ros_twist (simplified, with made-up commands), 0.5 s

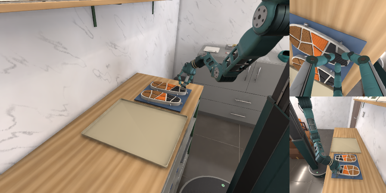R 261 -512 73, 28 -1 -96, -81 53 -24, 23, tips 0 -18 152, 18 11 152, -18 10 152. Base. Camera 416 602 622, 9 -85 -51, -99 -11 1

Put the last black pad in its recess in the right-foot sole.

twist: {linear: {x: -0.003, y: -0.008, z: -0.005}, angular: {x: -0.01, y: 0.00, z: -0.03}}
gripper: {position: 0.008}
thumb: {thumb_x: 0.000, thumb_y: 0.000, thumb_z: 0.000}
index: {index_x: 0.000, index_y: 0.000, index_z: 0.000}
middle: {middle_x: 0.000, middle_y: 0.000, middle_z: 0.000}
cmd_vel: {linear: {x: 0.000, y: 0.000}, angular: {z: 0.000}}
